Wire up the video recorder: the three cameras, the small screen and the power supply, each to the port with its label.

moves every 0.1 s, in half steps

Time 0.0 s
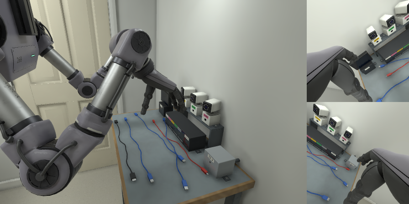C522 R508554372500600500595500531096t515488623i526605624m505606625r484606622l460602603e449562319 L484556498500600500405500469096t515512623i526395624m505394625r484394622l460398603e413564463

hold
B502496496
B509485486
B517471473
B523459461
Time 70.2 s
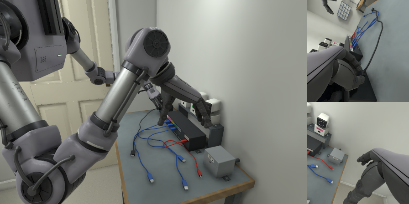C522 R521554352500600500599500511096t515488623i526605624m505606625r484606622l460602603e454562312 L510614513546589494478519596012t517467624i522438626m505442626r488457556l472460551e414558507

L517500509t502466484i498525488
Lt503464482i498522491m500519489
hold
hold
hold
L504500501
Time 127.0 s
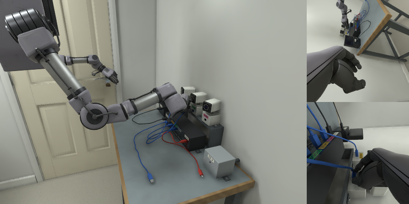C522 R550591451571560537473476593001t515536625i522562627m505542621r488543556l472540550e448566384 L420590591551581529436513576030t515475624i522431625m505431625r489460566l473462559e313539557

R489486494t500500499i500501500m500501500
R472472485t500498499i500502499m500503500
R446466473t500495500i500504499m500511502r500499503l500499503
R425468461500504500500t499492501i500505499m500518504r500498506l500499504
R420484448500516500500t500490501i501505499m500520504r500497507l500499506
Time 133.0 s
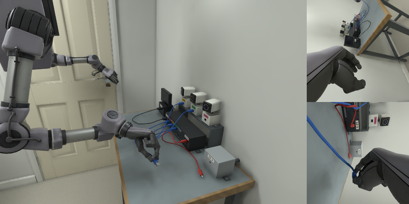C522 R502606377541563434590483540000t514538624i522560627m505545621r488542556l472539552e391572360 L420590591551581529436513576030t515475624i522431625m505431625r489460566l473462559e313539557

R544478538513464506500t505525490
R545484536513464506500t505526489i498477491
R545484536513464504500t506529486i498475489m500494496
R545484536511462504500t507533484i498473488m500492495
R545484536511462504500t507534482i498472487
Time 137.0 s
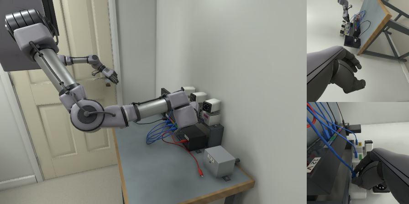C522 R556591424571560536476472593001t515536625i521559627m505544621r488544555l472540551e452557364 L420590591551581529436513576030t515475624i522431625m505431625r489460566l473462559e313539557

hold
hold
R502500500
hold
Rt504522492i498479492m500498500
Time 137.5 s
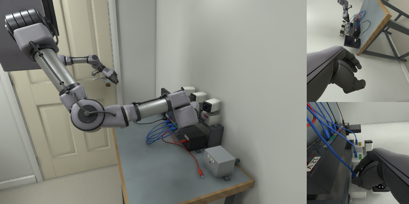C522 R556591423571560536476472593001t515536625i521559627m505544621r488544555l472540551e452557364 L420590591551581529436513576030t515475624i522431625m505431625r489460566l473462559e313539557

R504498503496502501500t504526489i498477490m500496498
R507496505490504500500t505529487i498475489m500495497
R509496508t506533485i498473488m500493496
R509500506t506535483i498471486m500492495
R511502504500500500500t507537481i498470485m500492494
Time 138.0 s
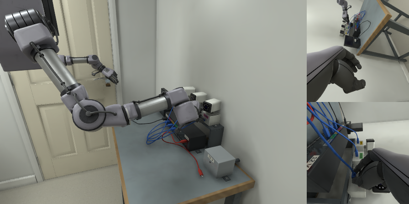C522 R557591424572562532478476595000t515537625i521559627m505542621r488544555l472540551e452558366 L420590591551581529436513576030t515475624i522431625m505431625r489460566l473462559e313539557

R512502502
R514498502
R514496502
R515494505
R517494507t506535482m500493495
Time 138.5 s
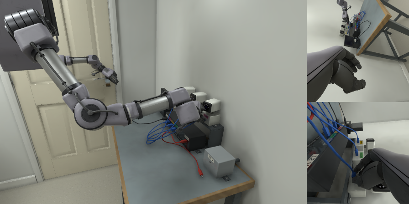C522 R558591424571562533477476594000t515538624i522560627m505541620r488544555l472540551e454557367 L420591591551581529436513576030t515475624i522431625m505431625r489460566l473462559e313539557

R517496507
R517498505
hold
hold
R506500503
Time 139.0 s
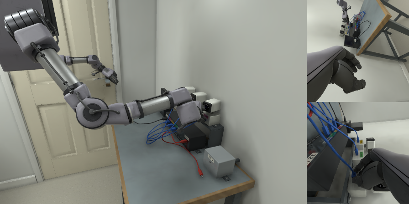C522 R559591424571562533477476594000t515538624i522560627m505541620r488544556l472540551e455557368 L420591591551581529436513576030t515475624i522431625m505431625r489460566l473462559e313539557

R500502500
R496504499
Rt504527488i498476490m500495496
Rt501510497i499492498m500498499
R502502502t501500500i500501500m500501500
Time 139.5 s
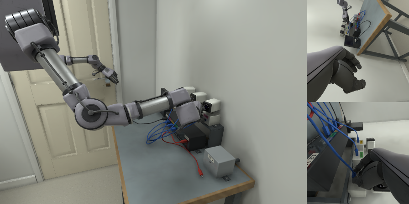C522 R559591424572562533477476594000t515537625i522561627m505542620r488544555l472540551e454557367 L420590591551581529436513576030t515475624i522431625m505431625r489460566l473462559e313539557

Rt500499500
R500500500m500501500
R489488494t500500499i500500499m500501500
R474472485t500498499i500502499m500503500
R445464475500502500500t500494500i500504499m500511502r500499503l500499502
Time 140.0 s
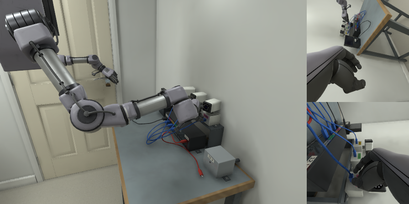C522 R556589423572562532478476595003t515535624i522562627m505543620r488544556l472540551e452557363 L420590591551581529436513576030t515475624i522431625m505431625r489460566l473462559e313539557

R422466467501506504500t500492500i501505499m500518504r500499505l500499504
R422482469504516511500t500491500i501506499m500519504r500499505l500499504
R439494476508526515500t500501500i500497499m500508502r500499505l500499505
R458502485509532518500t500499500i500499499m500505501r500499504l500499504
R470506487509532520500t500497500i500502500m500506501r500498504l500499504
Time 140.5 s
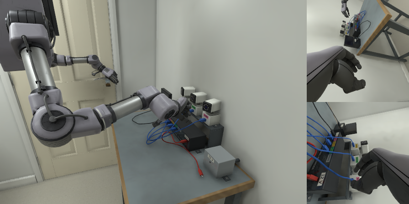C522 R540585416570568523496472596021t515528624i522565625m505563624r488542563l473538557e437555344 L420590591551581529436513576030t515475624i522431625m505431625r489460566l473462559e313539557

R476510488509534520500t500496500
R478512488509534520500r500499502
R480512488507536519500
R482510487507534519500
R482512487507534519500
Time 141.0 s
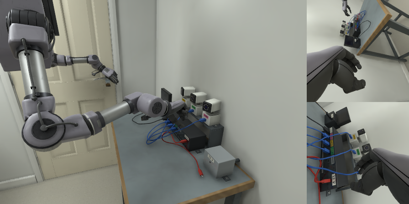C522 R533588411560580507534467588029t515525624i522569625m505569625r489540566l473538560e428560346 L420590591551581529436513576030t515475624i522431625m505431625r489460566l473462559e313539557

R482512487507534517500
R482512489507536519500
R482512487509536520500
R482510487509534520500
R482512487507534519500
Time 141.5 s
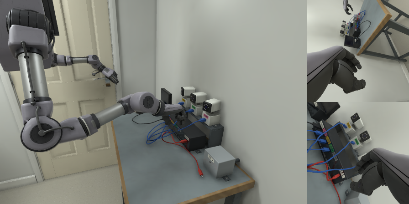C522 R528591408546589496564470571030t515524624i522569625m505569625r489540566l473538560e422565351 L420590591551581529436513576030t515475624i522431625m505431625r489460566l473462559e313539557

R482512487507534519500
R482512487507534519500
R482512487507532519500
R486510487505530517500
R488508490506524513500
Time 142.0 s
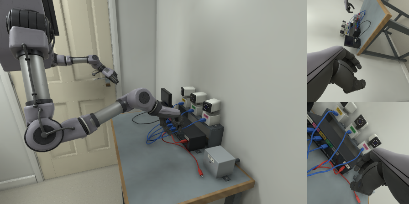C522 R523594404528595491586479547030t515524624i522569625m505569625r489540566l473538560e420569356 L420590591551581529436513576030t515475624i522431625m505431625r489460566l473462559e313539557

R491506492504518511500
R495504495
hold
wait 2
B501499500
B505492500
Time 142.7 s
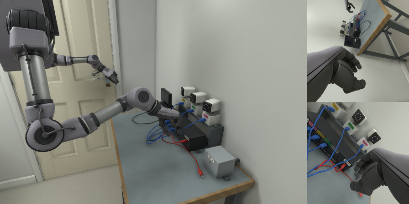C522 R522595403525597491589481542030t515524624i522569625m505569625r489540566l473538560e420570357 L420590591551581529436513576030t515475624i522431625m505431625r489460566l473462559e313539557

B512480500
B521467500
B527457500
B530452500
B529453500
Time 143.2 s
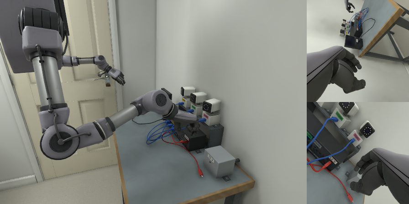C522 R537595395525596491589481542030t515524624i522569625m505569625r489540566l473538560e437570348 L435590583551581529436513576030t515475624i522431625m505431625r489460566l473462559e331539548

B526459500
B520470500
B510485500
hold
hold
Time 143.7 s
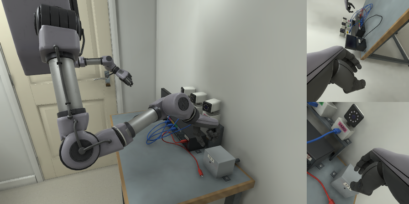C522 R554595386525596491589481542030t515524624i522569625m505569625r489540566l473538560e452569340 L453590574551581529436513576030t515475624i522431625m505431625r489460566l473462559e345539540

hold
hold
hold
R498502500500502500500
R493508495501508504500t500496500i500504500m500504500
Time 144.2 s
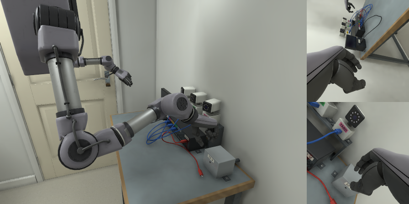C522 R553595386525596491589481542030t515524624i522569625m505569625r489540566l473538560e451570341 L452590574551581529436513576030t515475624i522431625m505431625r489460566l473462559e345539541

R484518489505516509500t500493500i501507500m500507500
R476526484506524513500t500490500i501510500m500510500
R469532481505530517500t500489500i501510500m500511500
R467534480507532519500t500489500i501511500m500511500
R469536481507532517500t500489500i501511500m500511500
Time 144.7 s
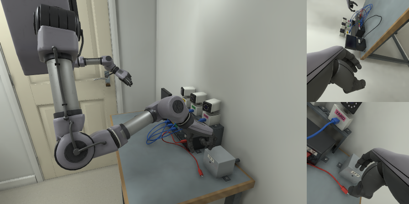C522 R547602383511599492597491521057t515511624i524583626m505583625r489540566l473538560e447571342 L452590574551581529436513576030t515475624i522431625m505431625r489460566l473462559e345539541

R473540481506530515500t500489500i501511500m500511500
R476542484504524513500t500490500i501509500m500509500
R486540489503514509500t500494500
R495534495
R500520500
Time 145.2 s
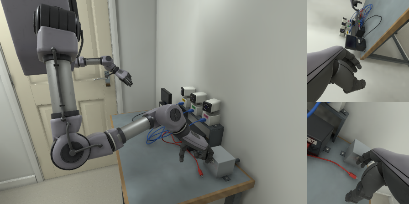C522 R541612379500600495600500503082t515498624i525595626m505596625r489540566l473538560e444573344 L452590574551581529436513576030t515475624i522431625m505431625r489460566l473462559e345539541

hold
hold
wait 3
R498500502
hold
hold
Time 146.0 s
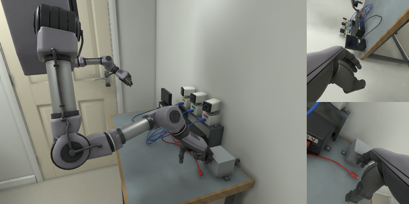C522 R541613380501600495600500503082t515498624i525596626m505596625r489540566l473538560e443573345 L452590574551581529436513576030t515475624i522431625m505431625r489460566l473462559e345539541

hold
R502520500
R502540500
R500546500
R500538500
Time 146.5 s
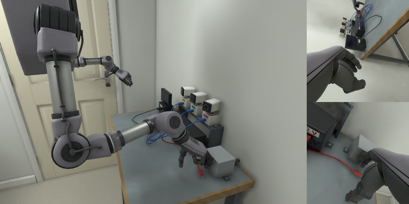C522 R541618380500600495600500503082t515498624i525596626m505596625r489540566l473538560e442574347 L452590574551581529436513576030t515475624i522431625m505431625r489460566l473462559e345539541

R498530500
R496522499
R488514498
R484506497
R480500499
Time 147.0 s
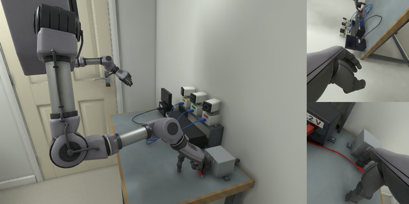C522 R539624379500600495600500504083t515498624i525596626m505596625r489540566l473538560e439575348 L452590574551581529436513576030t515475624i522431625m505431625r489460566l473462559e345539541

R482498499t500502500i500499500m500498500
R492500499t500506500i500496500m500495500
R504500499t500509500i499492500m500492500
R511498498t500510500i499490500m500490500
R511498498500500502500t500511500i499490500m500489500
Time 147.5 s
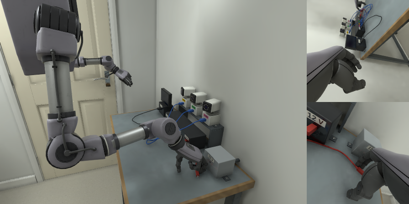C522 R538624379501600495600500504066t515507624i524588626m505588625r489540566l473538560e438574348 L452590574551581529436513576030t515475624i522431625m505431625r489460566l473462559e345539541

R511498498t500511500i499490500m500489500
R511496498t500511500i499490500m500489500
R509498497t500510500i499489500m500489500
R509498497t500508500i499494500m500495500
R511498498t500502500i499494500m500495500
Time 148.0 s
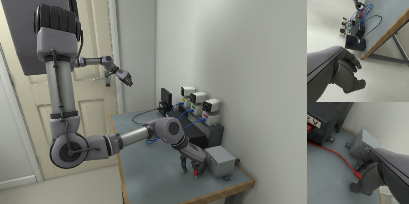C522 R540624378500600494600501503036t515521624i523573626m505572626r489540566l473538560e441574347 L452590574551581529436513576030t515475624i522431625m505431625r489460566l473462559e345539541

R511498498t500503500
R511498498t501507498i500494498m500494498r500500499l500500499
R511498498t500501500i500499500m500499500r500500501l500499500
R511498498t500499500r500500501
R511498498502500502500
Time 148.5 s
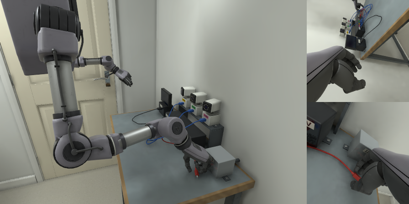C522 R543623378500600494600500503026t515527624i522567625m505567625r489540566l473537559e444574347 L452590574551581529436513576030t515475624i522431625m505431625r489460566l473462559e345539541

R511498498
R511496498r500500499l500501500
hold
hold
hold
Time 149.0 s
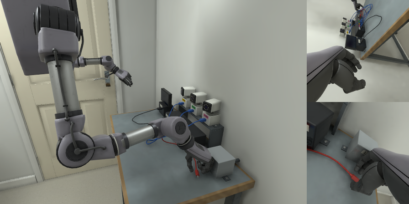C522 R545622377499600495600501504028t515525624i522568626m505568625r489540566l473538560e446573347 L452590574551581529436513576030t515475624i522431625m505431625r489460566l473462559e345539541

R500506500500508498500
R500510498500516498500
R500510500500518498500
R500508500500516498500t500501501i500497500m500498500
R500506500t500504501i499494500m500495500
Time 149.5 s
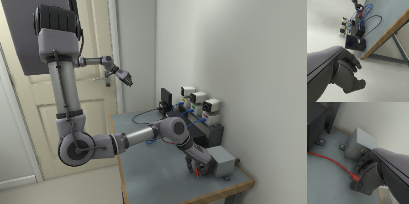C522 R545624377500600496600500494028t515525624i522568626m505568626r489540566l473538560e445575350 L452590574551581529436513576030t515475624i522431625m505431625r489460566l473462559e345539541

Rt500505500i499493500m500494500
Rt500507500i499493500m500494500
Rt500507499i499493499m500494499
Rt500506499i499492499m500494499
R498504500i499492499m500495500
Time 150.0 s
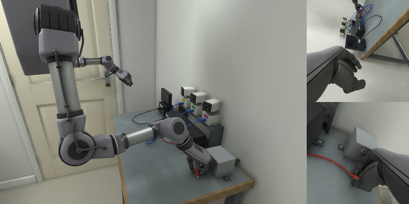C522 R545624377500600496600500491013t515531625i522559626m505559625r489540566l473538560e445575351 L452590574551581529436513576030t515475624i522431625m505431625r489460566l473462559e345539541

Rt500507498i500495498m500498499
Rt502522492i499489495m500492495r500500498l500500498
Rt504535484i499483492m500485492r500500497
R498502500t505536482i498480491m500484491r500500497l500500497
Ri498479491m500483491r500500497
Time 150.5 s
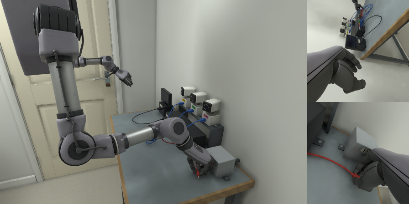C522 R545624377500600496600500491006t515537623i521558625m505558625r489540563l473538558e445575351 L452590574551581529436513576030t515475624i522431625m505431625r489460566l473462559e345539541

Rt505531485i498478490m500482490r500500497l500500498
Rr500500497l500500498
Rr500501497l500500498
R498498500
R498476500r500501498l500501498
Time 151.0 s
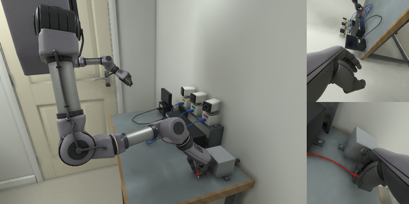C522 R545624377500600496600500491005t515538623i521558626m505558625r488541558l473538554e445575351 L452590574551581529436513576030t515475624i522431625m505431625r489460566l473462559e345539541

R498452500498496500500
R494444497494484497500r500501498l500501498
R487456496492470497500
R483472495492464497500
R482482497493462495500t505530485r500501499l500501499
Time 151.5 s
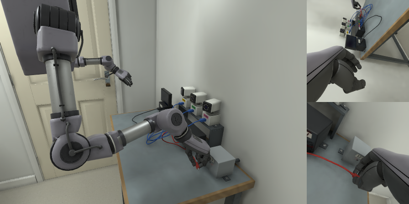C522 R543614376503600491600498509005t515538623i521558626m505558625r488542556l473539552e444571342 L452590574551581529436513576030t515475624i522431625m505431625r489460566l473462559e345539541

R482490497491462494500
R482496497491462494500
R485498495492462497500
R483500495492462497500
R483500495492462497500
